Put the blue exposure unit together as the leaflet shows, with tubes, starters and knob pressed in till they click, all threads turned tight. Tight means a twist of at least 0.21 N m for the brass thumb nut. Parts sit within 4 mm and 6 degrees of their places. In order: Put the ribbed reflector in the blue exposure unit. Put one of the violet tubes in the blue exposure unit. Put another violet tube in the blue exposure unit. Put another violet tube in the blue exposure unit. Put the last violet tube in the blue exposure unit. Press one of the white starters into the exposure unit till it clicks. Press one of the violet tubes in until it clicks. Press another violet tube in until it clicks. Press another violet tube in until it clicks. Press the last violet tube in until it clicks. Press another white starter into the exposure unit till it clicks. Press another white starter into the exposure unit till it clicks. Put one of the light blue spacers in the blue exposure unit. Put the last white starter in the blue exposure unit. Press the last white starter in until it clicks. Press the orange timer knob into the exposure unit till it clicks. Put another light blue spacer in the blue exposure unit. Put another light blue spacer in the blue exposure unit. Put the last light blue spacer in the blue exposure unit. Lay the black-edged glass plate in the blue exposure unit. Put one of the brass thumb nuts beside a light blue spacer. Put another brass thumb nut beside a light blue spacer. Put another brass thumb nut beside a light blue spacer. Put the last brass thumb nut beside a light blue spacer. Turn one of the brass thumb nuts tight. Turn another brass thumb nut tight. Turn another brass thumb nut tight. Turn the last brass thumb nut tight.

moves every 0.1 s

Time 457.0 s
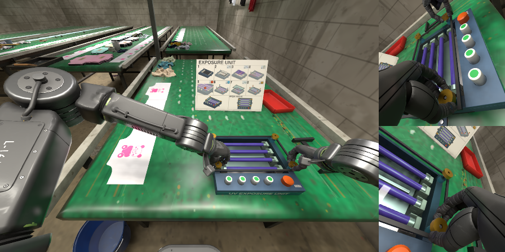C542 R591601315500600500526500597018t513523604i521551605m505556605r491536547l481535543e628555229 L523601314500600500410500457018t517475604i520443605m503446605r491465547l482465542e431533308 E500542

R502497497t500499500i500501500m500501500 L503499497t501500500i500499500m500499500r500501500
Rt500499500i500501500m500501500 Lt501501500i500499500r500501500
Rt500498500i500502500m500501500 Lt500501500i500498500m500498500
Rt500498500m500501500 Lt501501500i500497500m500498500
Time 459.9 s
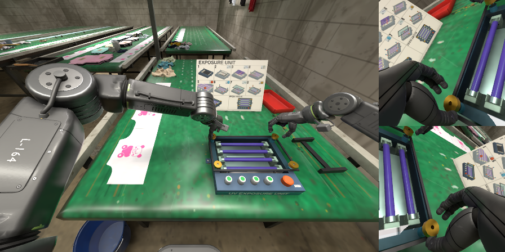C542 R592595348500600500429500571037t513514604i520564605m505564605r491534555l482533549e625555261 L524595348500600500442500418037t513485604i520436605m505436605r492466555l482467550e440531309 E500542

R498518498t500505500i500498500m500497499 L497519499t500494500i499503500m500503500
R502517495t500502500i500499500m500498500 L494517495t500498500i499502500m500502500
R508510492t500502500i500499500 L493510489500499500500t500497500
R516502498t500507499i500496500m500496500r500500499l500500499 L501503483t500492498i500504499m500504499r500500499l500500499
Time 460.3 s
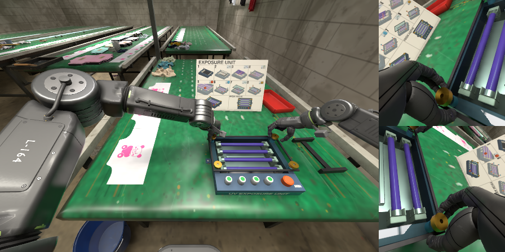C542 R593601347500600500429500570034t513517604i520564605m505563606r491534555l482533550e625556260 L523600346500600500443500418033t513482604i520437605m505436605r492466555l482467550e439534309 E500542

R518499508t500501500i500499500m500499500r501500500l500500501 L512500482t500499500i500501500m500501500r500500501l501500500
R505499518500500500500t500506499i499494499m500495498r500500499l500500499 L520500496t500494499i500505500m500507499r500500499l500500499e521500501
R487499520t500509498i498490498m500495498r500500497l500500498e492499525 L520500514t501492498i499506499m500512497r500500498l500500498
R477499509t501513497i499490498m500493498l501500498e495497515 L506499522t501489497i499506499m500510497l501500498
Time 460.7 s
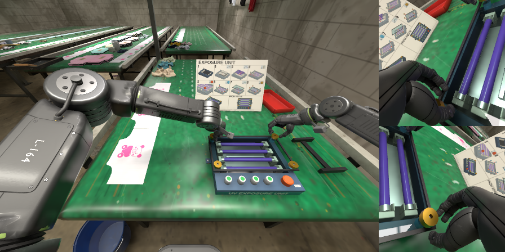C542 R593601353500600500429500570021t513525603i519559604m505558604r492534554l482533548e623557264 L529601347499600500444499417019t513474603i519442605m505442604r492466554l482467548e444534310 E500542

R475499495t499495501i500500501m500502501r500500501l500500501 L489499521t499506501i500499500m500499500r500500501l500500501
R476499484t500490502r500500502 L479499518m500496502
R476498478t505490502 L474499516t494512502i501496501
R489499474t508497501r500500501 L469500503501500500500t489510502
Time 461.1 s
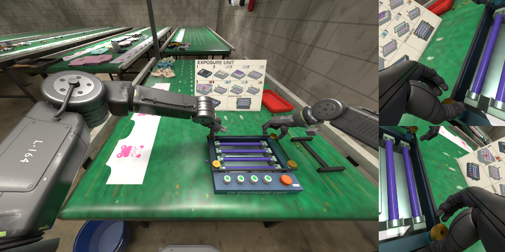C542 R586601348500600500429500570035t509513605i520560606m505560605r492534555l482533550e623556264 L523600352500600500444500417035t527487604i520440605m505439605r492466555l482467550e440535311 E500542

R506499474t510503500 L468500488t484505501
R519500488t504503500 L487501480t486497500
R524500503t501503500 L509500477t497496499
R526500515 L523499477t500496500e519496501
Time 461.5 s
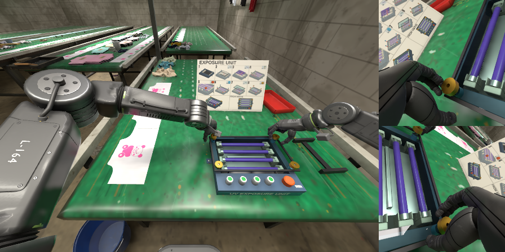C542 R593600345500600500428500570034t514517605i520560606m506566606r492534555l482533550e627556257 L521601347500600501444501417037t510485605i519432606m505439605r492466555l482467550e437534309 E500542

R524500521 L528500478t503496500e524497501
R508499523i500498499m499493499 L527499494t502498500i501510499m501501500e525501502
R488499521i499493499m500497500 L522499512i500507499m501508499e523507503
R476498509m500499500 L506499522i500501500m501506499
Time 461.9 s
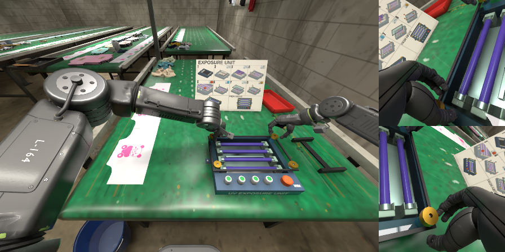C542 R593601353499600500429500570030t513518605i520560605m505560605r492534555l482533550e623556264 L528601347499600500443500418030t512482605i520441605m505439606r492466555l482467550e443534310 E500542

R474499495i500499500m500501500 L489500521m500502499
R476498485 L479500518m500500499
R478498479i500501500 L475499516i500499500m500499500
R491499475t506506500 L471500503t494496499
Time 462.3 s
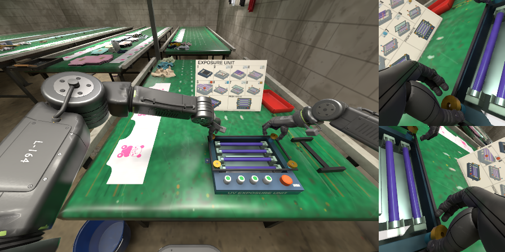C542 R586601348500600500429500570034t511514605i520560605m505561605r492534555l482533550e624556263 L523601353500600500443500418038t518490605i520440605m505440605r492466555l482467550e440536311 E500542

R508500475t506508499 L472500488t493491499
R520500487t502503500 L490500477t495493499e489494497
R523499502t500501500 L509499476t498498500e507494499
R524499515t499499500 L522499477t499500500e520496501
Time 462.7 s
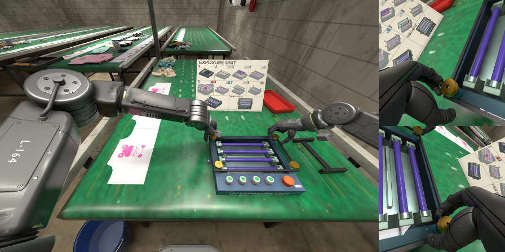C542 R593600345500600500428500570032t513519604i520561605m506567606r492534555l482533550e627556257 L521601347500600501444500417033t512481604i519432606m505439605r492466555l482467550e437534309 E500542

R524500521m499494499 L527500479e522497501
R508500523m499492499 L527500494i501510499
R488500521i498493499m500497499 L522499512m501508498
R476499509i499494499m500500499 L506499522i500501500
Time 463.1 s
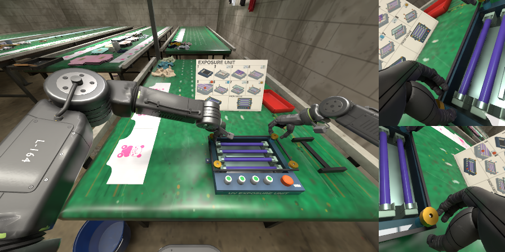C542 R593601353499600500429500570029t513518604i520561605m505559605r492534555l482533550e623557264 L528601347499600500443500418029t512482604i520441605m505439605r492466555l482467550e443534310 E500542

R474499496i500499500m500501500 L489500521m500501500
R476499485 L479500518
R478499479 L475499516t496498500
R491499474t507506500 L472499503t494496500
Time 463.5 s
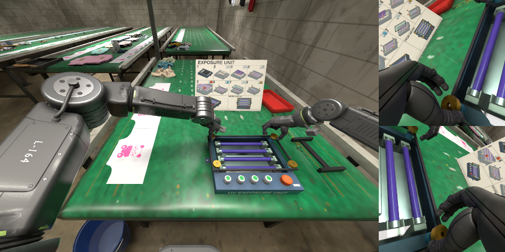C542 R586601349500600500429500570034t510513604i520560605m505560605r492534555l482533550e624557264 L523601353500600500443500418038t518490605i520440605m505439605r492466555l482467550e440536311 E500542

R507499474t506508500 L472500488t493491500e476494496
R520500487t502503500 L490500477t495493499e489493497
R524499503t500501500 L509499476t498498500e506494499
R525499516t499499500 L522499477e519496501
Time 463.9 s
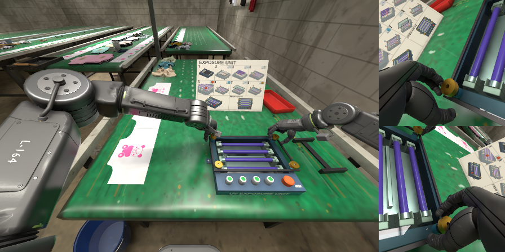C542 R593601345500600500428500570032t514519604i520560605m506566606r492534555l482533550e627556257 L521601347500600501444501417033t512481604i519432606m505439605r492466555l482467550e437534309 E500542

R524500521 L527500479t501501500
R508500523m499493499e493499524 L527500494i500510499
R488499521i498493499e491499526 L522500512i500506499m501507498
R476498509i499494499m500499500e495498515 L506500521i500501500m501506499
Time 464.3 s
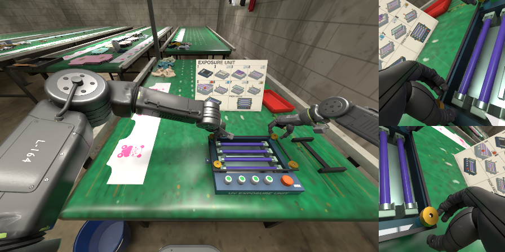C542 R593601353499600500429500570029t513518604i520561605m505560605r492534555l482533550e623556264 L528601347499600500443500418029t513482604i520441605m505439605r492466555l482467550e443534310 E500542

R474499496i500499500m500501500e500498501 L489500521i500499500m500501500
R476499484 L479499519
R478498479 L475499516
R491499475t507506500 L472499503
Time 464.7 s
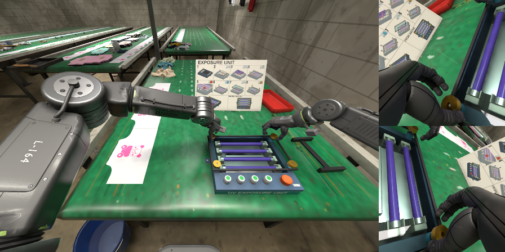C542 R586601348500600500429500570034t511514605i520560605m505561605r492534555l482533550e624556263 L523601353500600500443500418038t518490605i520440605m505440605r492466555l482467550e440536311 E500542

R508499475t506508500 L472500487t490490499
R520500487t502503500 L490500477
R523499502t500501500 L509499476t499498500e506494499
R524500515t499499500 L522499477t501501500e519495501
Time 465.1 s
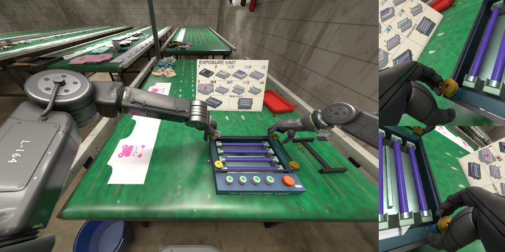C542 R593601345500600500428500570032t514519604i520560605m506566606r492534555l482533550e627555257 L521601347500600501444501417033t511481604i519432606m505440605r492466555l482467550e437534309 E500542

R524500521m499495499 L528500479e524496501
R508500523m499493499 L527500494t501501500i501510499
R488499521i498493499 L522500512m501507498
R476499509i498494499m500499500 L506500522i500501500m501506498
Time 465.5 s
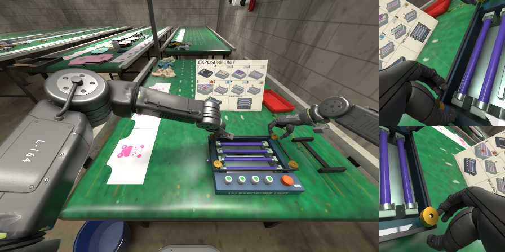C542 R593601353499600500429500570029t513518604i520560605m505560605r492534555l482533550e623556264 L529601347499600500443500418030t513482604i520441605m505439605r492466555l482467550e443534310 E500542

R474499496i500499500m500501500 L489500521m500501499
R476499485 L479499518m500500501
R478498479 L475499516m500499501
R491499474t507506500 L472500503t493490499i500503500m500502500r500500499l501500499
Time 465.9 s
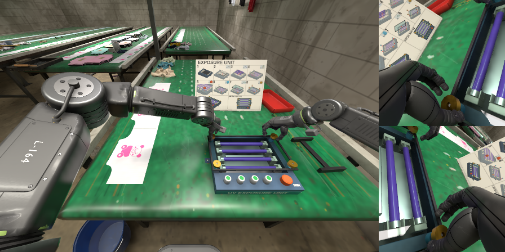C542 R586601348500600500429500570034t511514605i520560605m505561605r492534555l482533550e624556263 L523601353500600500443500418038t518490605i520440605m505439605r492466555l482467550e440536311 E500542

R508499475t506509500 L472500488t493480497i499506499m500505498r500500497l501500498e476493496
R520500488t502503500 L490500477t499481496i499507499m500506498
R524499503t500501500 L509499476t499503500i500497500m500498500r500500501l500500501
R524500515t499499500 L522500476t499509502m500496502r500500502
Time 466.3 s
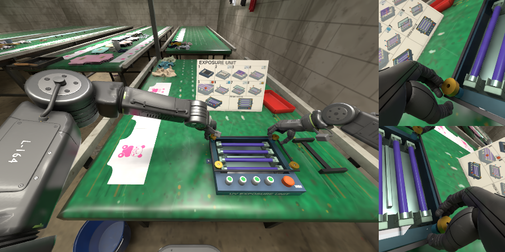C542 R593601345500600500429500570031t514519605i520560605m506566606r492534555l482533550e627556257 L521601347500600501444501417023t514474603i518434606m505443604r492466554l482467549e437534309 E500542

R524500520m499495499 L528500477i502501500
R508500522t499499500m499494499 L528500493i501508500r500500501
R489499521i498494499 L523500511i501506499m501506499
R477499510i498494499m500499500 L507501521i500502500m501506499
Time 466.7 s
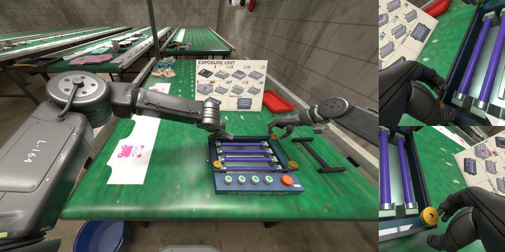C542 R593601353499600500429500570029t513518605i520561605m505560605r492534555l482533550e623556264 L529601347499600500443500418030t513482605i520440605m505439605r492466555l482467550e443535311 E500542

R474499496i499498500m500501500 L489500521e497504501
R475499485i500500501 L478500519i500499500m500501500e488502500
R476499481i501501500 L476500518m500499500e485501499
R481499486t507506500 L481500515
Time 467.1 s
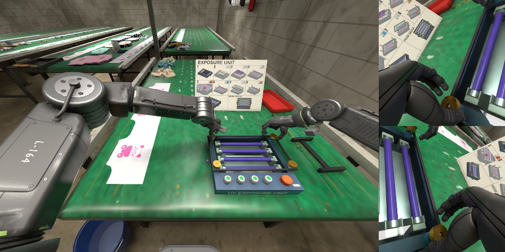C542 R586601349500600501429500571041t509511605i518568606m505561605r492534555l482533550e623556264 L523601353500600500443500418040t521492605i520440605m505440605r492466555l482467550e440536311 E500542

R486499491t507507500 L487500511t489491499m500499500
Rt503512498i501491499m500497499r500500499l500500499 Lt492488498
Rt501513497i499493499m500494498r500500497l501500498 Lt498496499
Rt499500500i499500500m501500500r500500501l501500500 Lt501500500
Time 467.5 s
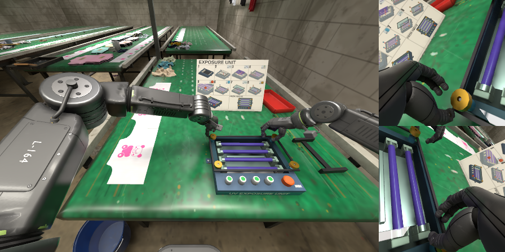C542 R585601347500600500429500570020t513524603i520557605m505557604r492534554l482533549e625556262 L522601355500600500443500418029t511480604i520439605m505439605r492466555l482467550e440536310 E500542

Ri500502500m500502501r500500501l500500501
hold
R500499498 L497499497
R510499489 L489499486
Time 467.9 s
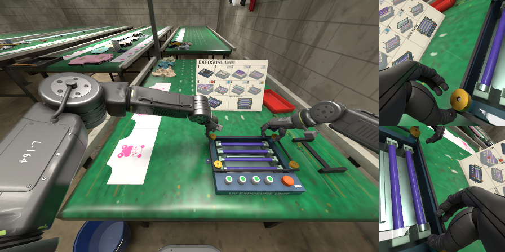C542 R585601347500600500429500570029t512519604i520560605m505560605r492534555l482533550e625556262 L522601354500600500443500418030t512482604i520439605m505439605r492466555l482467550e440536310 E500542

R520498481 L483498475
R524498488 L492498473
R522498504 L508498476
R524499517e496498514 L521499478
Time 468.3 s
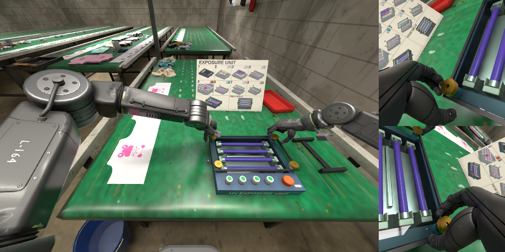C542 R593600345500600500428500570032t512518604i520560605m506566606r492534555l482533550e627556257 L521601347500600501444501417034t512482604i519431606m505439605r492466555l482467550e436534309 E500542

R524500521e495498520 L528500479i501508500
R508500522i499498500m500493498e493499523 L527499494i500512499
R488499520i499494500m500498499e491500526 L523499512m501508498
R476499509i499495500 L506499522i500501500m501507499
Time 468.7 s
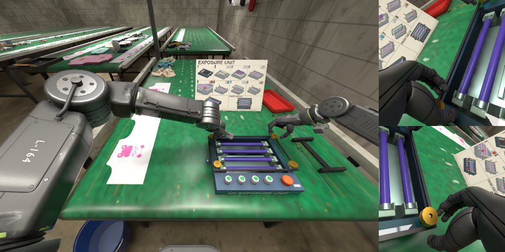C542 R593601353499600500429500570029t512518604i520561605m505560605r492534555l482533550e623556265 L528601347499600500443500418029t512482604i520442605m505439605r492466555l482467550e443535311 E500542

R474499496i500499500m500501501 L489500522i500498500m500502500
R476499485 L479500519500500499500
R478499479t503502500 L475499516m500499500
R491499475t508506500i500501500 L472500502t494495500m500499500e478497497
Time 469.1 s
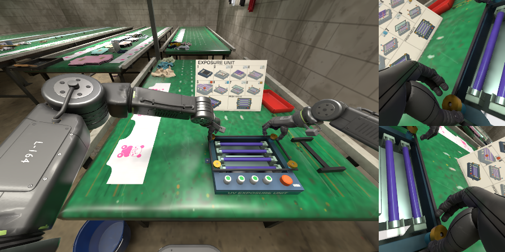C542 R586601349500600500429500570035t510513605i520560605m505561606r492534555l482533550e624556264 L522601353500600500443500418037t517489605i520440605m505440605r492466555l482467550e440537311 E500542

R508499475t507509500 L473500487t493490499e476492495
R520499487t502504500 L490500477t496494499
R523499502t500501500 L509499476t498498499
R524500515t499499500 L522499477t500501500
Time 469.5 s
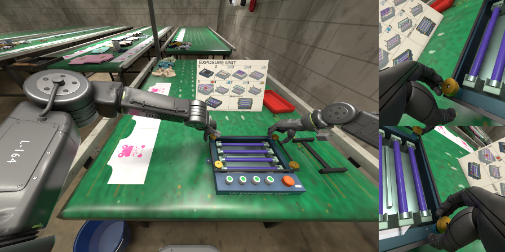C542 R593601345500600500428500570031t514519605i520561605m506566607r492534555l482533550e627555257 L521601347500600500444501417033t512481604i519431606m505439605r492466555l482467550e436534309 E500542

R524500521 L528500479i501506500
R508500523t499499500m499493498 L527499494i501511500
R488499521i499493499m500497499 L522499511m501508499
R476499509m500500499 L506499521i500501500m500507499e511506502
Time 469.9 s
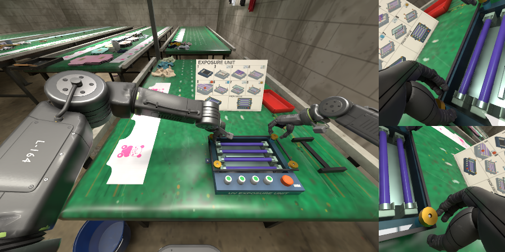C542 R593601353499600500429500570029t513518605i520561605m505560605r492534555l482533550e623556265 L528601347500600500443500418030t513482604i520441606m505439605r492466555l482467550e443535311 E500542

R474499496i500499500m500501500 L489500521m500502500
R476499485 L479500519
R478498479t503502500 L476499516m500499500
R491498474t508505500 L472500502t494495500
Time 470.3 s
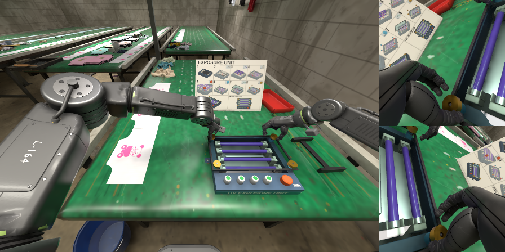C542 R586601349500600500429500570035t509513605i520560605m505561605r492534555l482533550e624556264 L522601353500600500443500418037t517489605i520440606m505440605r492466555l482467550e440536311 E500542

R507499474t508509499 L473500487t493490500
R520500487t503504500 L490500477t496494499
R523499503t500501500 L509498477t498498500e507494499
R525499516t498499500e497499514 L522499478t500501500
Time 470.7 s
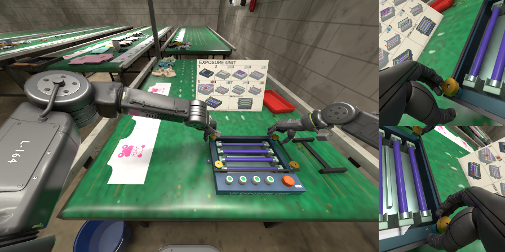C542 R593601345500600500428500570032t514519604i520560605m506566606r492534555l482533550e627556257 L521601347500600500444501417033t512481604i518432606m505440605r492466555l482467550e436535309 E500542

R524500521e495498519 L528500479
R508499522m499493499 L527499494i501510499
R488499521i498494499m500498500 L522499511i500507499m501507499
R476499509i499496499 L506499521i500501500m501507499
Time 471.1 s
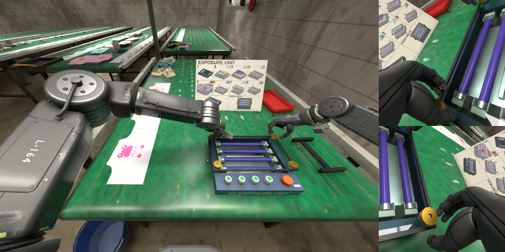C542 R593601353499600500429500570029t513518604i520561605m505560605r492534555l482533550e623556265 L528601347500600500443500418030t512482605i520441605m505439605r492466555l482467550e443535311 E500542

R474499496i500499500m500501500 L489500521i500499500m500501500
R476499485 L479500519
R478498479 L476499515
R491499474t508506500 L472499502t494495499
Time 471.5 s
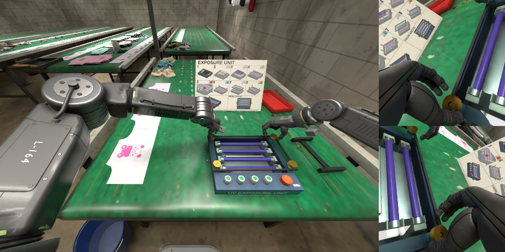C542 R586601349500600500429500570035t509513604i520560605m505561605r492534555l482533550e624556264 L522601353500600500443500418037t517489605i520440605m505440605r492466555l482467550e440537311 E500542

R507499475t508509500 L473500487t493490499e478494496
R520499487t503504500 L490500478t496494499e490493497
R524499503t500501500 L509499476t498498500e506494499
R525499515t498499500 L522499477t500501500
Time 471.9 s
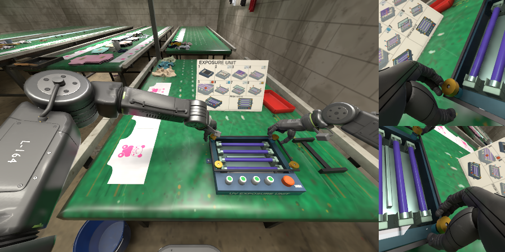C542 R593601345500600500428500570031t514519604i520560605m506566606r492534555l482533550e627555257 L521601347500600500444501417033t512481604i519432606m505440605r492466555l482467550e436534309 E500542

R524500521m499495499 L527500479t501501500
R508500522m499493499 L527499494i501511499
R488499521i498493499m500498499 L522499511i500508499m501507499
R476498509i499495499m500499500 L507499521i500502500m501507498
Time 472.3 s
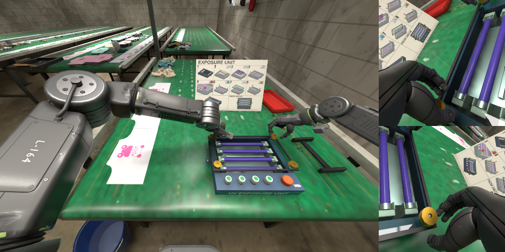C542 R595601352499600500429500570029t513518604i520561605m505560605r492534555l482533550e623556264 L528601346500600500444500417030t512482604i520441605m505438606r492466555l482467550e443535310 E500542

R474498496i500499500m500501500 L490500521i500499500m500502499
R476499485i500501500 L479500519
R478499479t503502500 L475499516m500499501e484500499
R491499474t508505500 L471500502t494496500i500499500
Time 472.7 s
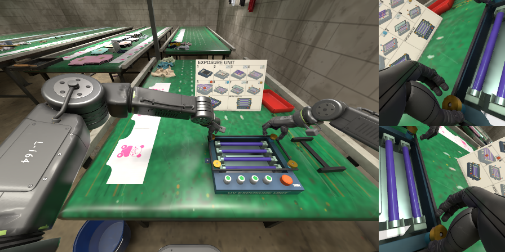C542 R586601349500600500429500570035t510513604i520560605m505561605r492534555l482533550e624556264 L522601353500600500443500418037t518489605i520440605m505440605r492466555l482467550e440537311 E500542

R507499475t508508500 L473500487t493491499
R519499487t503504500 L490500477t495493499
R523499503t500501500 L509499477t498498500
R525499515t498499500 L522499478
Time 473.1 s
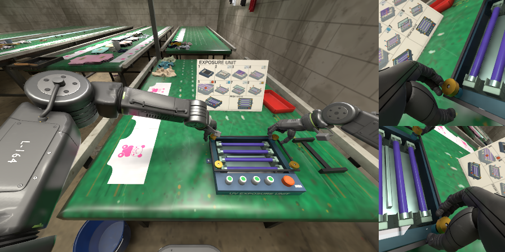C542 R593601345500600500428500570032t514519604i520561605m506566606r492534555l482533550e627556257 L521601347500600500444501417033t512481604i519432606m505439606r492466555l482467550e436535309 E500542

R524500521m499495499e495498520 L528500479i501506500
R508500522m499493499e493498524 L527499494t501501500i501510499
R488499521i499493500m500498500e492497526 L522500511i500507499m501507498
R476499509 L506500521i500501500m501506498
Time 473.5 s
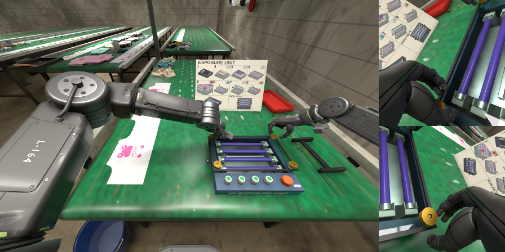C542 R593601353499600500429500570029t513518604i520561605m505560605r492534555l482533550e623555265 L528601347500600500443500418029t513482604i520441605m505439605r492466555l482467550e443535311 E500542

R474499496i500499500 L489500521m500501499
R476499485m500501500 L479499519
R478498479t503502500i500501500 L475499516t496498500i500499500m500499501e484500499
R491498474t508506500 L472499502
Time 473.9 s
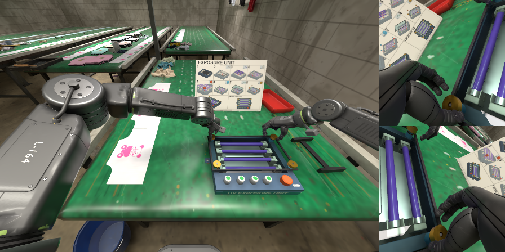C542 R586601349500600500429500570035t509513605i520560605m505561605r492534555l482533550e623555264 L522601353500600500443500418038t518490605i520440605m505439605r492466555l482467550e440537311 E500542

R507499474t508509500 L473499487t491490499
R520500487t503504500 L490499477t496494499
R524499503t500501500 L509499476t499498500
R525499516t499499500 L522499477t501501500
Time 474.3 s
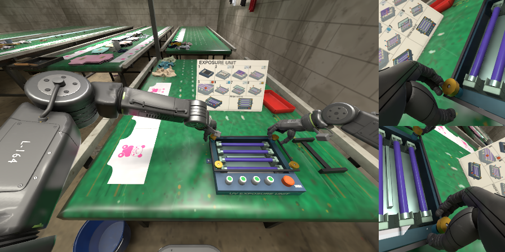C542 R593601345500600500428500570032t514519604i520561605m506567606r492534555l482533550e627555257 L521601347500600501444501417033t511481604i518432606m505439606r492466555l482467550e436535310 E500542

R524500522m499494499 L528500479t501501500i501505499
R508500522t499499500m499493499 L528500493i501511499
R488499520i498494499m500497499 L525499509i501511499m502505499e525506503
R477498508m499500500 L507499520i501503500m501507498e512505502
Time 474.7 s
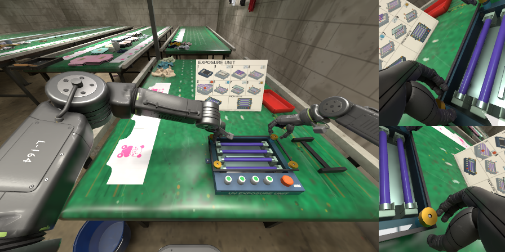C542 R593601353499600500429500570029t513518604i520561605m505559605r492534555l482533550e623556264 L528601347500600500444500417029t512482604i520442605m505439605r492466555l482467550e442535311 E500542

R476499496i500499500m500501500 L490500519i500499500m500502499
R488499487 L482500507
R499499485 L484499496m500499500
R503499489t504504500 L488499494
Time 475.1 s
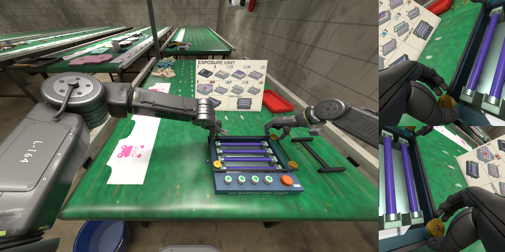C542 R590601350500600500429500570031t511516604i520560605m505560605r492534555l482533550e624555263 L524601349500600500444500417031t515483604i520440605m505440605r492466555l482467550e441536311 E500542

Rt504504500 Lt494498500
Rt502502500 Lt498499500
R500499498t500501500 Lt500499500
Rt499500500 L500499498t501500500
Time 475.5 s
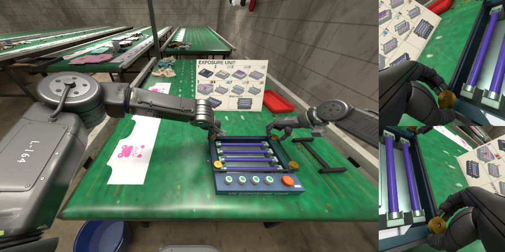C542 R591601349500600500429500570029t513519605i520560605m505560605r492534555l482533550e625555261 L524601348500600500443500418030t512482604i520440605m505439605r492466555l482467550e439536310 E500542

hold
hold
Rt500503500i500497500m500498500 Lt500497500i500501500m500502500
Rt500505500i500495500m500495500 Lt500495500i500504500m500504500
Ri500495500
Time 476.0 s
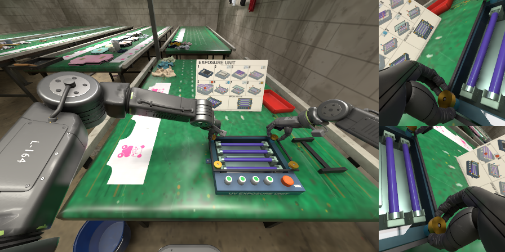C542 R591601349500600500429500570024t513520605i520557605m505557605r492534555l482533550e625555261 L524601348500600500443500418025t512479605i520442605m505442605r492466555l482467550e439535310 E500542

Rt500499500i500494500m500495500 Lt501500500i500504500m500504500
Rt500499500i500498500m500495500 Lt500501500i500504501m500504501
Rt501511497i499495498m500496498r500500499l501500499 Lt500499499i500499500m500499500
Rt502524492i498491496m500492496r500500498l501500498 Lt501487497i500503499m500503499r500500499l500500499
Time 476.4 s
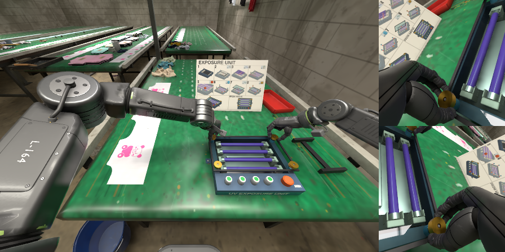C542 R591601349500600500429500570021t513521604i520555605m505555605r492534555l482533550e625555261 L524601348500600500443500418024t512480604i520443606m505443605r492466555l482467550e440535310 E500542

Rt503532487i498486495m500489494 Lt502478493i499508497m500507496r500500497l500500498
R499499499500502500500t503530488r500500497l501500498 L499499499500502500500t503473490i499512496m499511495l501500498
R499498500500509500500m499487495l500500498 L500499499500508500500t503474490i498512496m499512495l501500498
R499498500500516499500t502528489r500500498 L500499499500516500500t503473489i498513496m499513495r500500498l501499498
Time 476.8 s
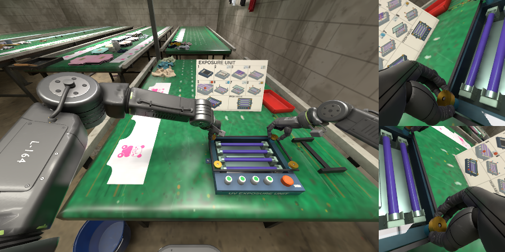C542 R591601349500600500433500574019t513523604i520554605m505555605r492534552l483533547e625555261 L524601348500600500439500421019t513476604i520445605m504445604r492466553l483467548e439536310 E500542

R499498499500521499500r500500498l500500498 L500499500500522500500t502473489r500500498
R500498499501524500500 L500499500500524500500r500500498l500500498
R500498500501525500500t505528488m500487494r500500498l500501498 L500499499500525499500m501511495r500500498l500500498
R500498500501525500500 L500499499500524499500
